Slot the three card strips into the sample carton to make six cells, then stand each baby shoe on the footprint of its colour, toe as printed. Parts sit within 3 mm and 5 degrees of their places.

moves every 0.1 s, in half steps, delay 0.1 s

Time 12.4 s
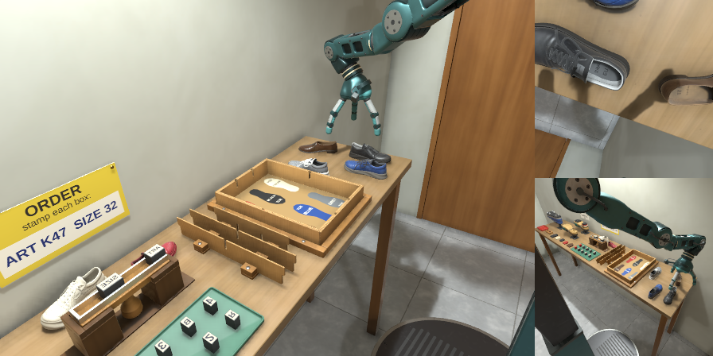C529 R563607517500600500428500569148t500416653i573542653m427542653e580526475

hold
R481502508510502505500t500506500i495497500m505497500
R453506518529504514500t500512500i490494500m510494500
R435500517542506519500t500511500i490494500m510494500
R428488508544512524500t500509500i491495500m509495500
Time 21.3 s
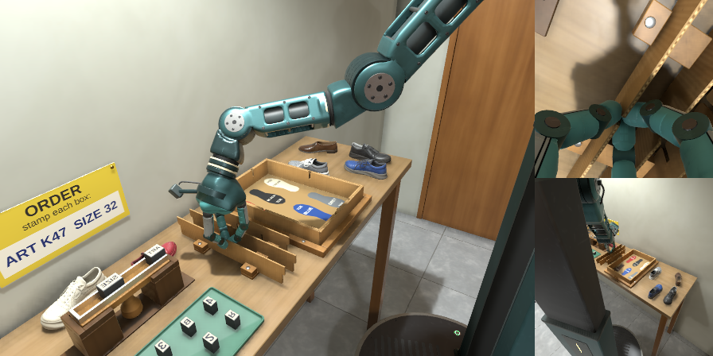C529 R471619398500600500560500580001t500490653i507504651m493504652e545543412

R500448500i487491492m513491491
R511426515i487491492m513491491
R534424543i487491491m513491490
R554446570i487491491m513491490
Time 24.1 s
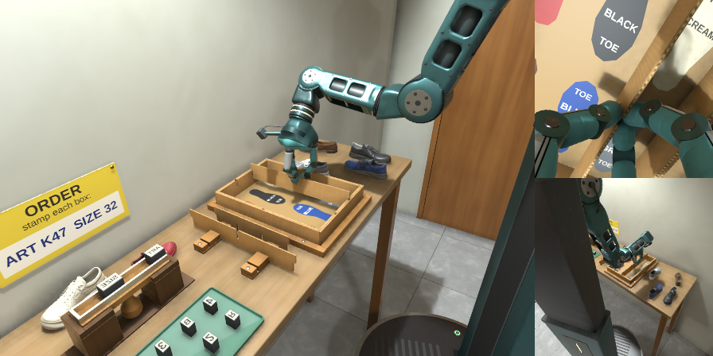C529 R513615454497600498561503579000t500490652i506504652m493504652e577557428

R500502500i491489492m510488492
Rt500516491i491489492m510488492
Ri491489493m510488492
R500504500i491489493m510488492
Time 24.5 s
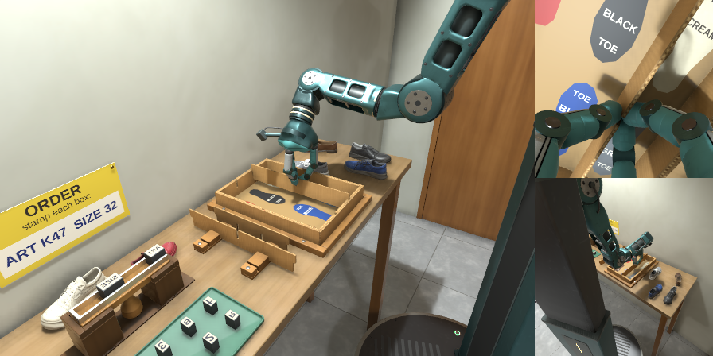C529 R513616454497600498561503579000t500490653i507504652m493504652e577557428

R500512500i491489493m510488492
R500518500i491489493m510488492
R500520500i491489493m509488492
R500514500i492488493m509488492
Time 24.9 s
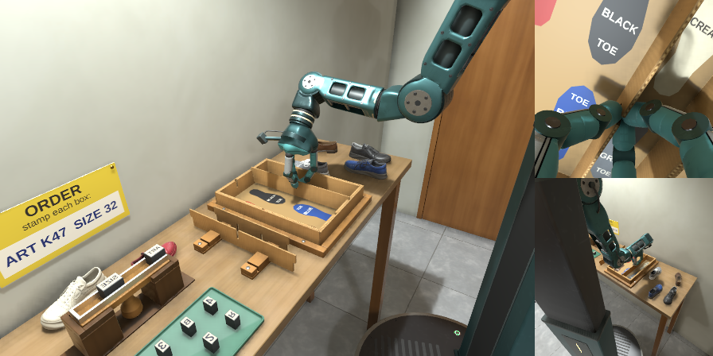C529 R513620454497600498561503579001t500490653i507504652m493504652e577557428

R500506500i492488493m509488492
Ri492488493m509488492
Ri492488493m509488492
Ri492488494m509488493
Rt500508496i496494497m505494497
Rt500499500i499500500m501500500
Ri501500500m499500500
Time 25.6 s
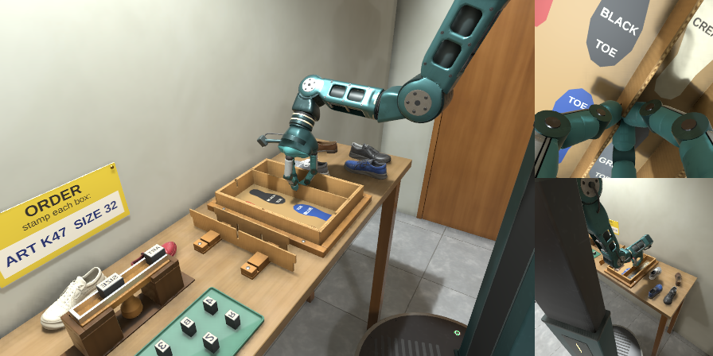C529 R513620454497600498561503579001t500490653i507504652m493504652e577557428

Rt500499500i501501500m499501500
Rt500499499i502501499m498501499
Rt500498499i503502499m497502499
Rt500492499i509505500m491505500
Ri510505501m490506501
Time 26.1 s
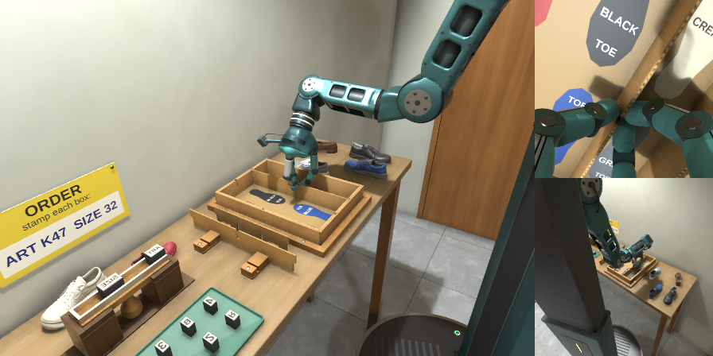C529 R513620454497600498561503579006t500486652i509505651m491505652e577557428

Rt500496500i506504501m494504501
hold
hold
hold
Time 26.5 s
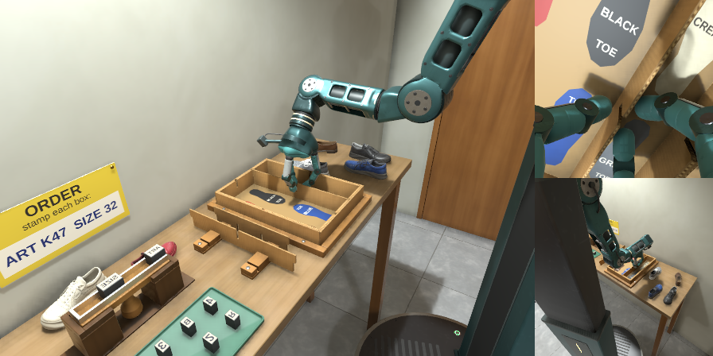C529 R513620454497600498561503579023t500480652i517510652m483510652e577557428

R498482500
R498452498
R486436479
R464440451500500498500
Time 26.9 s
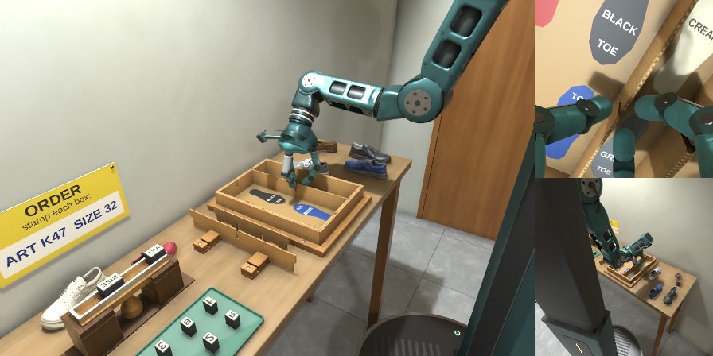C529 R513616454497600498561503579023t500480652i517510652m483510652e577557428

R444456426
R433478411502500498500
R430496405
R428500406500498498500
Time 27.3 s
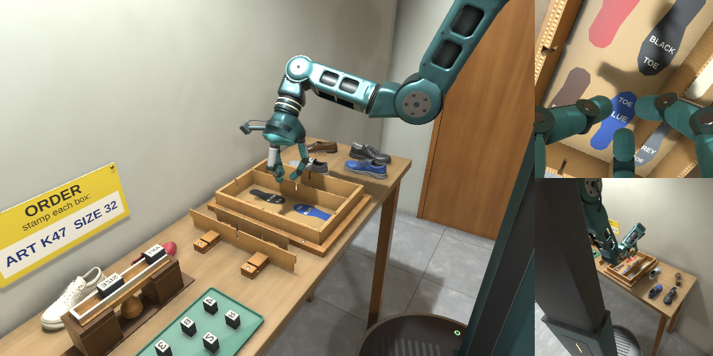C529 R502606440498600499561502579023t500481652i517510652m483510652e572556424

R428498406
R428496406500500500500
R435508411
R439528417500500500500
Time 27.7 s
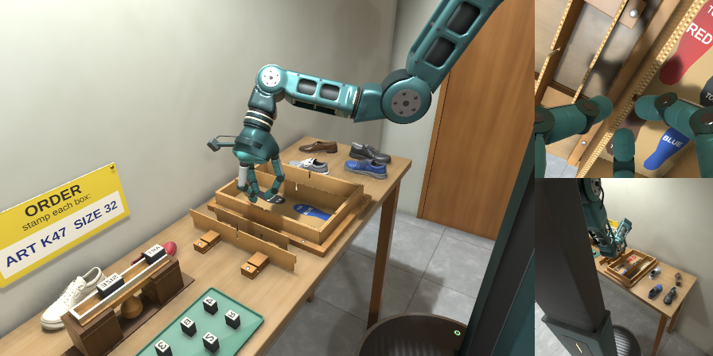C529 R485606417500600500560500580023t500481652i517510652m483510652e559552418

R455544437
R477550470
R494546495
R500536502
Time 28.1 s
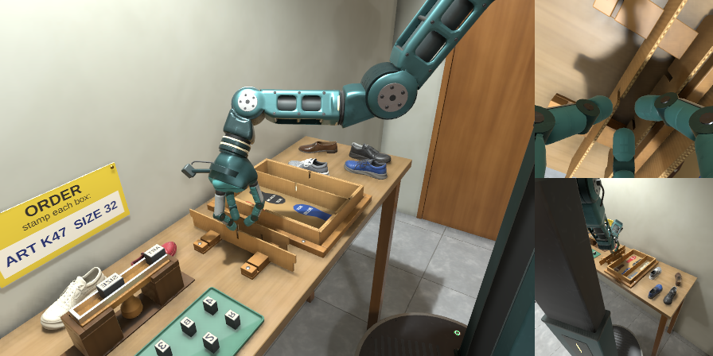C529 R477614406501600500560499580022t500481652i517510652m483510652e553549415

R500522502
hold
R500502500
hold
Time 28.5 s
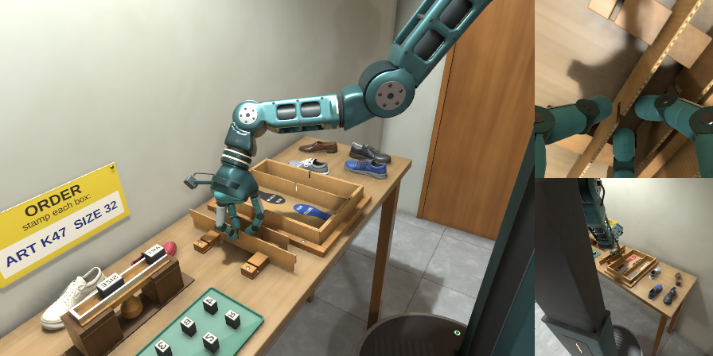C529 R477619406500600500560500580022t500481652i517510652m483510652e552548415

hold
Rt500504500i496498500m504498500
hold
Rt500504500i496498500m504498500
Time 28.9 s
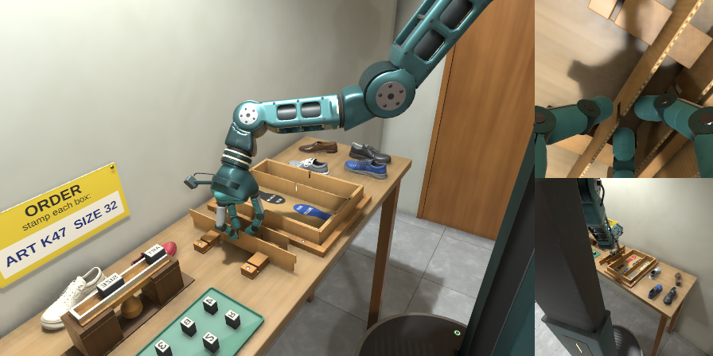C529 R477619406500600500560500580017t500483652i515508652m485509653e552548415

Rt500504500i496498500m504497500
Rt500504500i496498500m504498500
Rt500504500i496498500m504497500
Rt500504500i496498500m505497500
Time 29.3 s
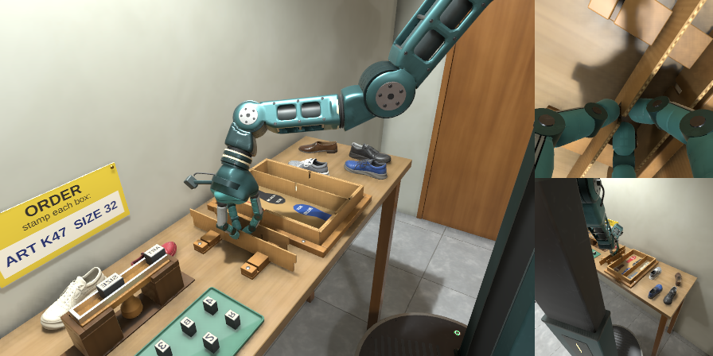C529 R477619406500600500560500580009t500487652i511506652m489506653e552548415

Rt500501500i496497500m505497500
Rt500499500i499500500m505497500
Rt500503499i497498498m504498498
Rt500509496i491495494m509495494
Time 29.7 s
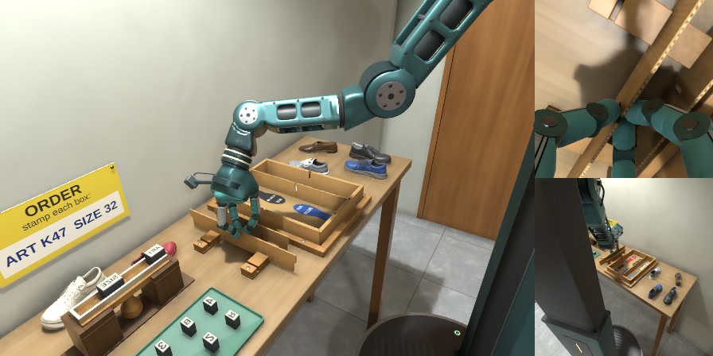C529 R477619406500600500560500580004t500488653i508505652m493504653e552548415

Rt500514493i486492490m514492489
Rt500514493i485491490m516491489
Rt500514493
R500482500
R500448502i487492492
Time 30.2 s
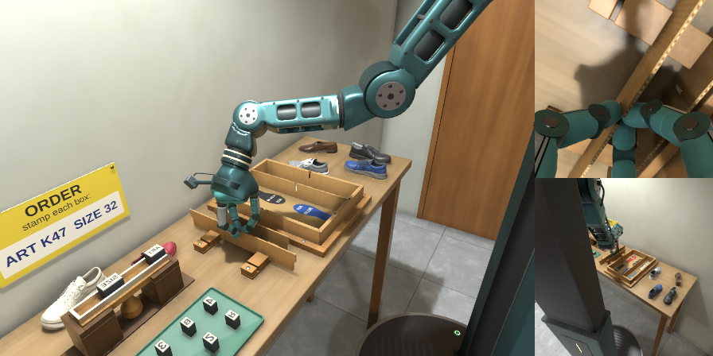C529 R477619406500600500560500580000t500489652i506504651m494504652e552548415

R511428515
R532426542
R552448566
R563480585
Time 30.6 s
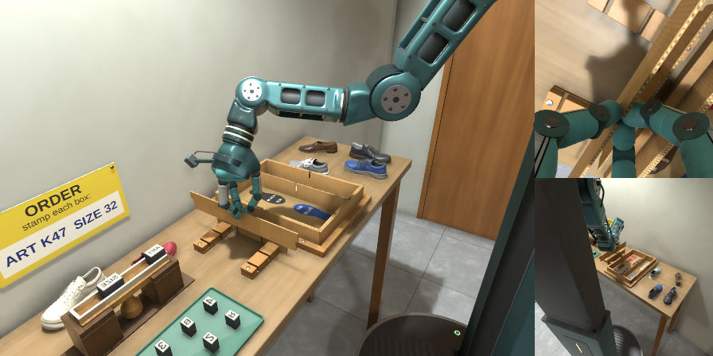C529 R480606410499600500560501580000t500489652i506504651m494504652e556551416

R572504596
R574512598498498500500
R565510589
R554508572
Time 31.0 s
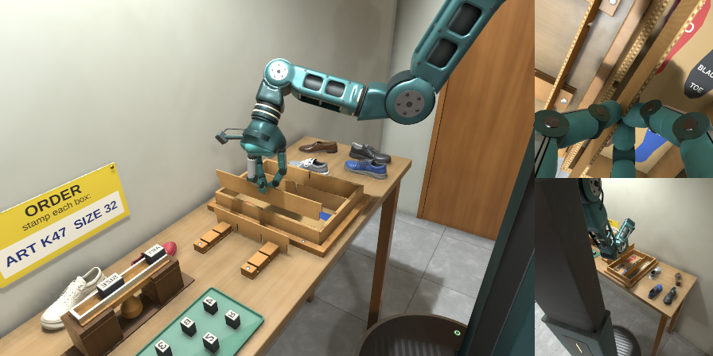C529 R494605429499600499560502580000t500489652i506504651m494504652e567555422

R534504547
R516502521
hold
hold
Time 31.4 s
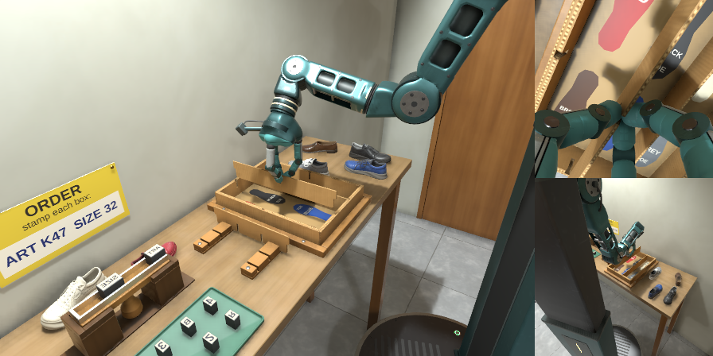C529 R503606440499600498560502580000t500489652i506504651m494504652e572556425

hold
R500508498498500502500
R500514498498500504500t500514492i487493492m514492491
R502520500
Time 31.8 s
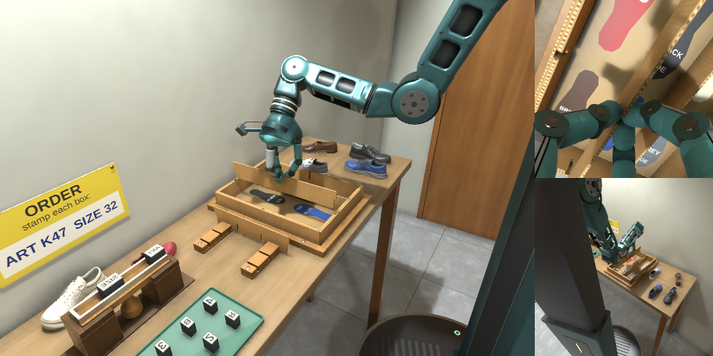C529 R502606440498600498560502580000t500489652i506504651m494504652e572556425

R500526500
R500530500
R500530500
R500526500
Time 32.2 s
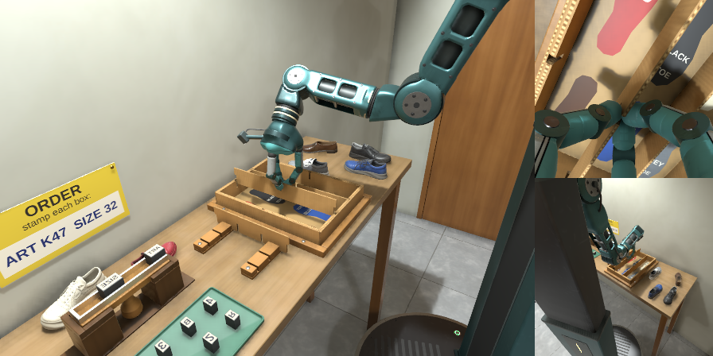C529 R502612440497600498560503580000t500489652i506504651m494504652e573557424

R500522500
R500512500
hold
Rt500515492i487494492
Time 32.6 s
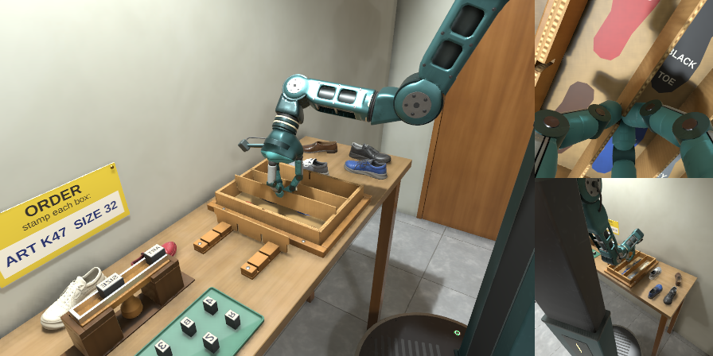C529 R502616440497600498560503580000t500489652i506504651m494504652e573557424

Ri487494492
Ri487494492
Ri487494492
Ri487494492
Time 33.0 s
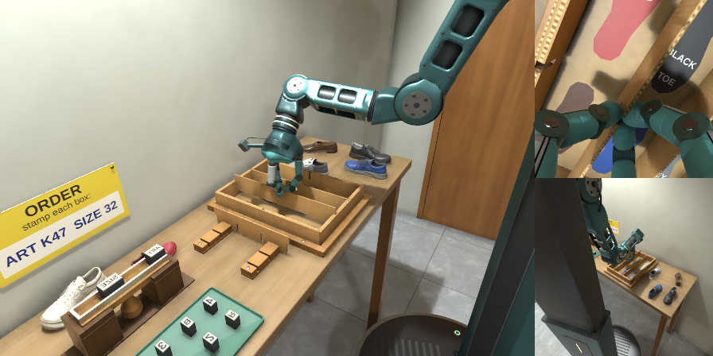C529 R502616440497600498560503580000t500489652i506504651m494504652e573557424

Ri487494492
Ri487494492
Ri487494492
Ri487494492
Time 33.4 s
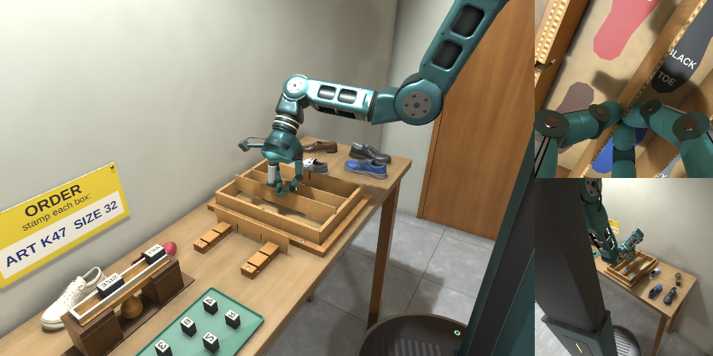C529 R502616440497600498560503580000t500489652i506504651m494504652e573557424

R500502500i487494492
R500510500i487495492m513492491
R500518500i487495492m513492491
R500520500t499515491i487495492m513492491
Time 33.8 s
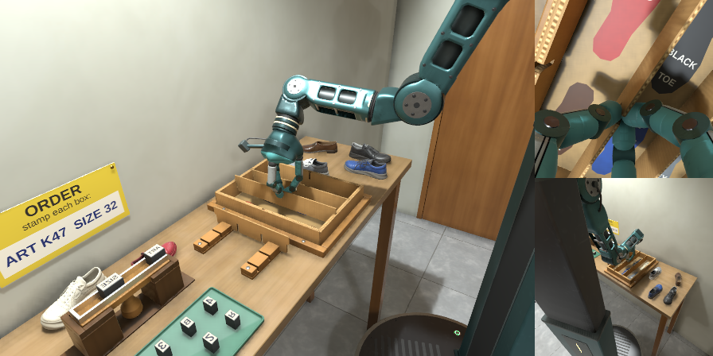C529 R503617440497600498560503580000t500489652i506504651m494504652e573557424

R500516500t499515491i487495492m513492491
R500508500t499515491i487495492m513492491
Ri487495492m513492491
R500502500t499515492i487495493
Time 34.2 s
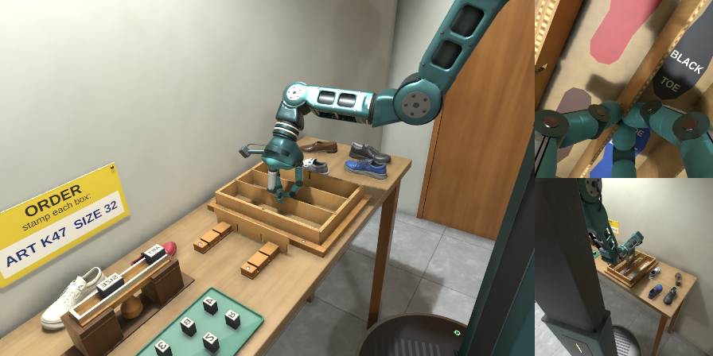C529 R503620440497600498560503580000t500489652i506504651m494504652e573557424

Rt499515492i487495493
Rt499515492i487495493
Rt499515492i487495493
Rt499515491i486495492
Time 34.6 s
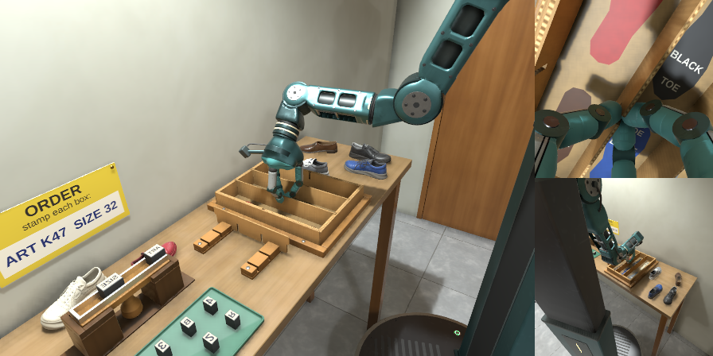C529 R503620440497600498560503580000t500489652i506504651m494504652e573557424

Rt499512494i490496495m510494494
Rt500504498i496499498m503498498
R500502500498500500500t500499500i501500500m499500500
Rt500499500i501501500m499501500
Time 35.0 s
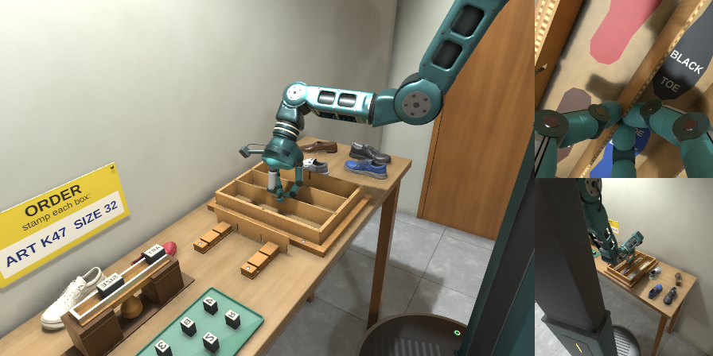C529 R503620440497600498560503580002t500489652i507504651m493504652e573557425

Rt500499500i502501500m498501500
Rt500498500i502501500m498501500
Rt500495499i506503500m493504500
Rt500492499i509505500m491505500
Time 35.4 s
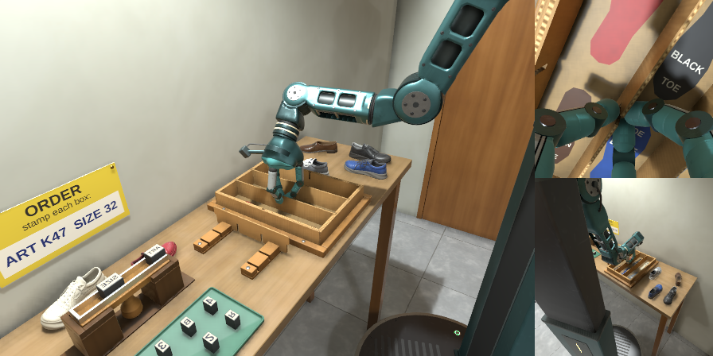C529 R503620440497600497560504580005t500486653i508505651m492505652e573557425

Rt500494500i507504501m493504500
Rt500498500
hold
R498498500t500501500
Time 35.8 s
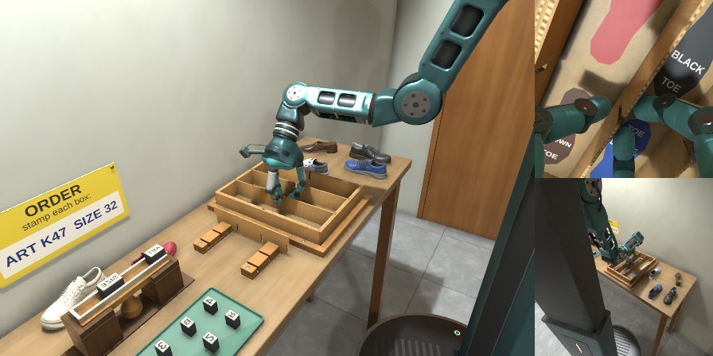C529 R503621439497600497560504580022t500480652i516509652m484509652e573557425

R498494500
R500468498
R495444492
R475440468502500500500
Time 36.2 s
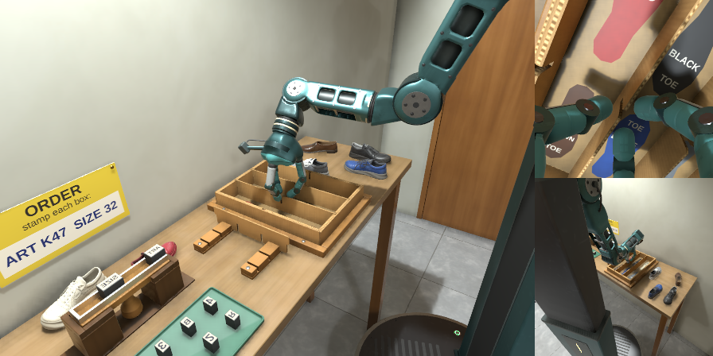C529 R502616439497600497560504580022t500480652i516509652m483510652e573557425

R455452441502500498500
R439472421502500496500
R435492415
R437514419502502498500
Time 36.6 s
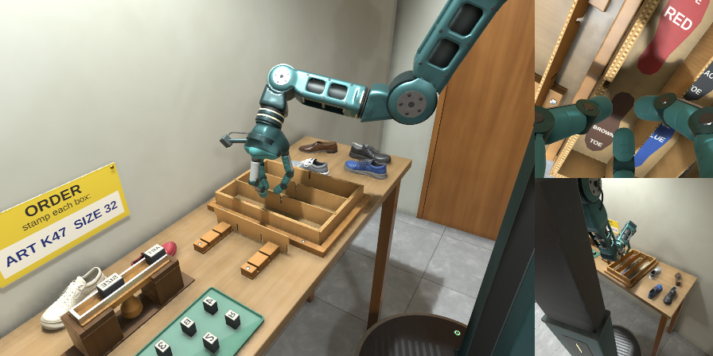C529 R490608424499600499560501580022t500480652i516509652m483510652e565554421

R446530430
R468542456500500500500
R489546483
R500540498
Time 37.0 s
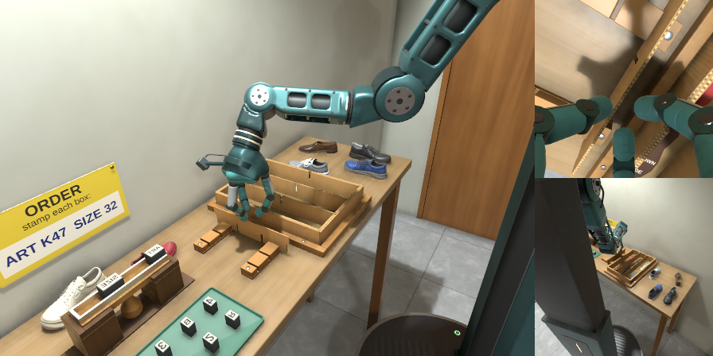C529 R483614414500600500560500580022t500480652i516509652m483510652e558552418

R500528502
R500514502
hold
hold
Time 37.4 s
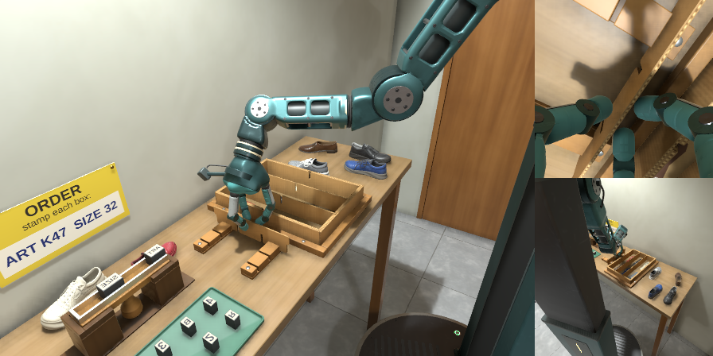C529 R483619414500600499560501580022t500480652i516509652m483510652e558551418

Rt500502500i498499500m502499500
Rt500504500i496498500m503498500
Rt500504500
Rt500504500i496498500m504498500
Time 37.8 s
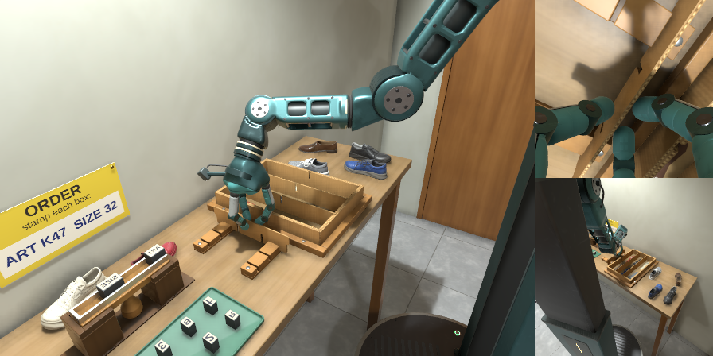C529 R483619414500600499560501580017t500483652i514508652m485509652e558551418

Rt500504500i496498500m504498500
Rt500504500i496498500m504498500
Rt500504500i496498500m504498500
Rt500504500i496498500m504498500
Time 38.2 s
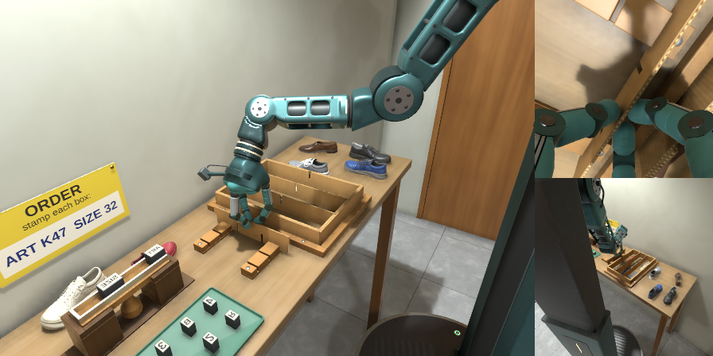C529 R483619414500600499560501580008t500488652i510506653m489506652e558551418

Rt500499500i500500499m504498500
Rm505497500
Ri501500500m505497500
Rt500505498i496498498m504498497
Rt500510496i489494495m509495493
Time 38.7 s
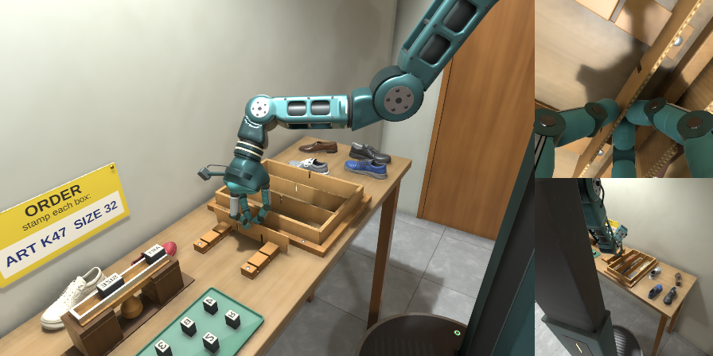C529 R483619414500600499560501580005t500486653i510506652m493504653e558551418

Rt500514493i484491490m514492489
Rt500513493i485491490m515491489
hold
R500496500i486492491m514492490
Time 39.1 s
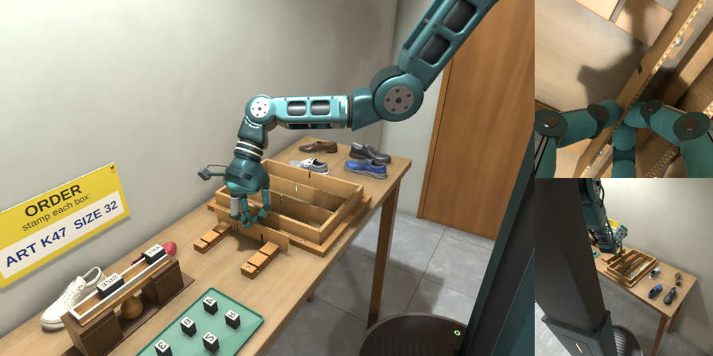C529 R483619414500600499560501580000t500489652i506504651m494503652e558551418

R500468500502496500500
R500438500502488500500
R500432502500464500500
R502440502500440504500
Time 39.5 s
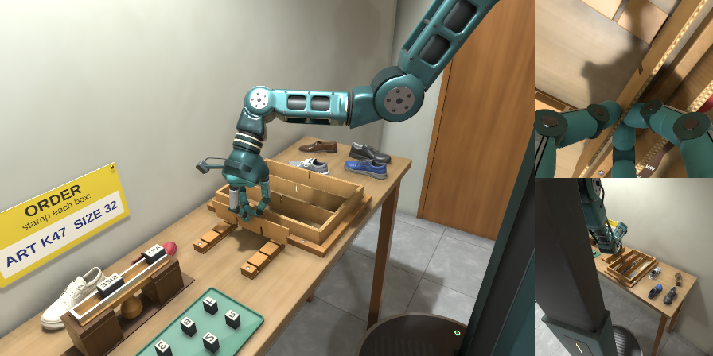C529 R483611414499600500554500584000t500489652i506504651m494503651e557551418

R502450504503430514500
R506460505506430526500
R510466505511438539500
R512472505514446549500i485492491m514493491
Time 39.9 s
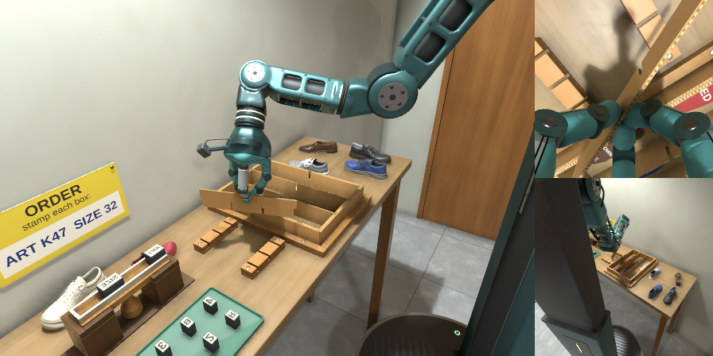C529 R483601415485599501507500600000t500489652i506504651m494503651e560552419

R513476507518448553500
R513478509524450550500
R511480511532450546500
R511480513537450541500
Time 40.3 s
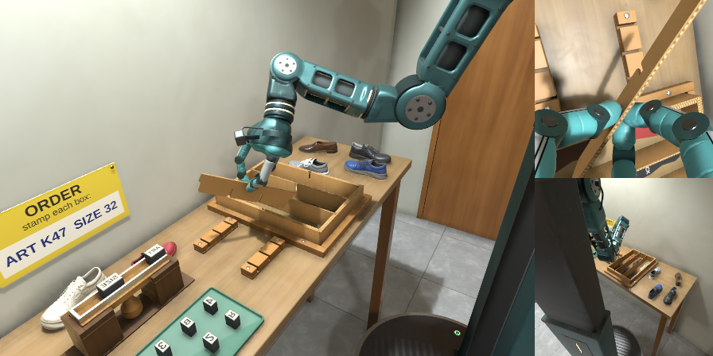C529 R485595416452588502475484596000t500489652i506504651m494503651e571557418

R513480515545450534500
R515482517550452528500t500513494i486492491m514493492
R518484519554452520500m513494492
R518486521557452513500m514493492
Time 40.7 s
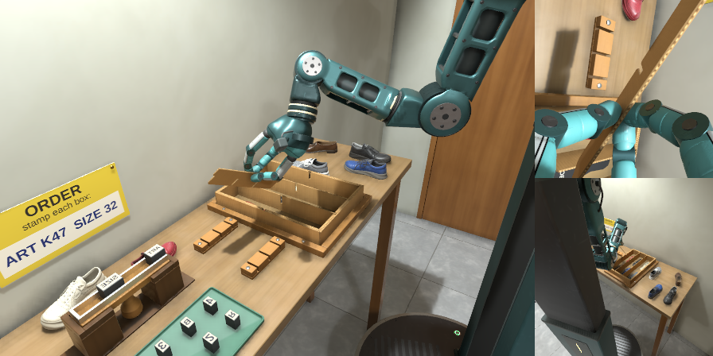C529 R488590420428569506451443566000t500489652i506504651m494504652e583560415

R516488521561454507500m514493491
R518490521562456503500i486492490m514494491
R518492523562458499500m514494491
R518494525564458495500i485492490m514494491
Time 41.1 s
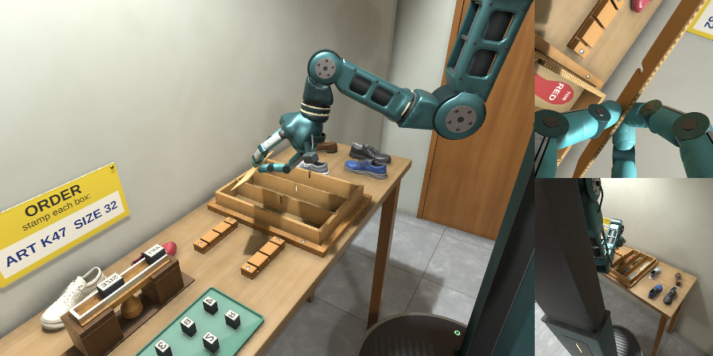C529 R491588424422562509440423522000t500489652i506504651m494504652e586561413

R518496523563458491500i485492490m514494491
R518498523563458487500i485492490m513494492
R518500525561458483500i485493490m513494492
R518500525558458479500i485493490m513494492
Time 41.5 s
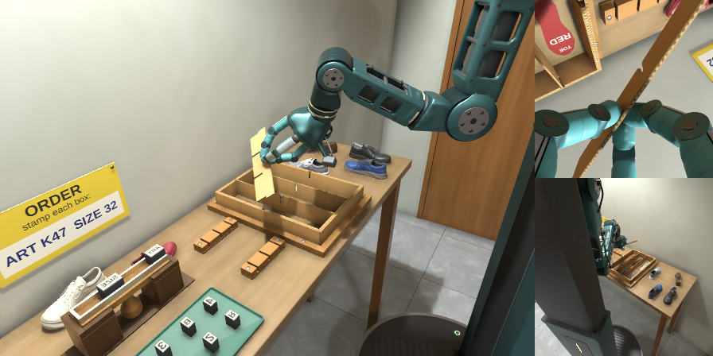C529 R495587429423562513438430466000t500489652i506504651m494504652e590561412

R518500525556456475500i485493490m513494492
R518502525554454470500i485493490m513494492
R516504523547452464500i485493490m513495492
R516504523543452460500i485493490m513495492
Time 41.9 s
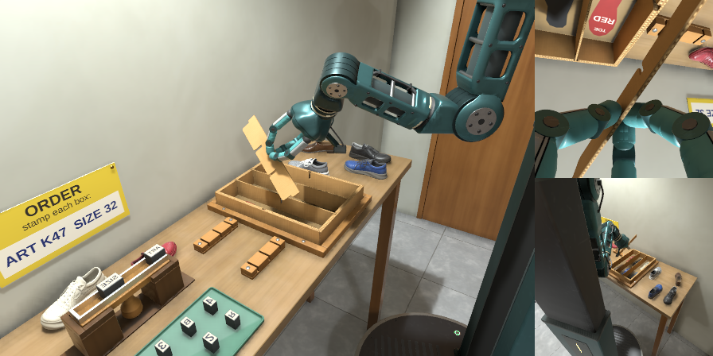C529 R500587435432572515449469419000t500489652i506504651m494504652e592561412

R514506523534450455500i484493490m513495492
R514510521528450452500t499513493i484493490m513495492
R512512521520448448500i484493490m513495493
R512514519514448447500i484493490m513495493
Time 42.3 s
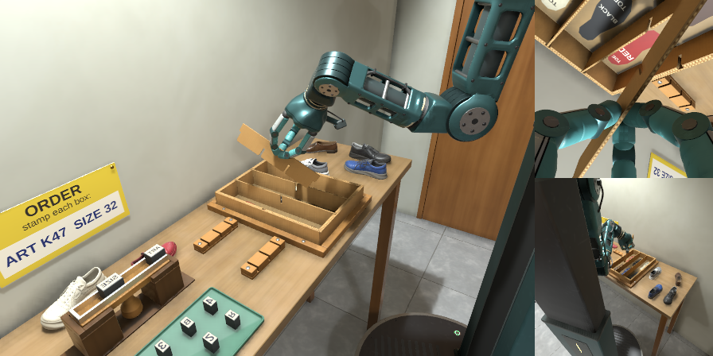C529 R503589440451586513475500403000t500489652i506504651m494504652e589561412

R509516517508446447500i484493490m513495493
R507520517502442450500i484493489m513495492
R507524517498438456500t499513493i484493489m513495492
R509530515495434466500i484494489m513495492
